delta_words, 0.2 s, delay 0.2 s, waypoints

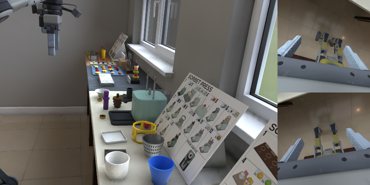R -297 146 913, 0 100 0, 19 0 -98, 110. L -445 111 1231, 8 100 -4, 38 -6 -92, 110. Base. Camera 497, 2 30 95, 100 -8 0

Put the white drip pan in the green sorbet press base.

R right 0 L left 22 down 5 away 37 tipnear 2 ccw 4 tipright 1
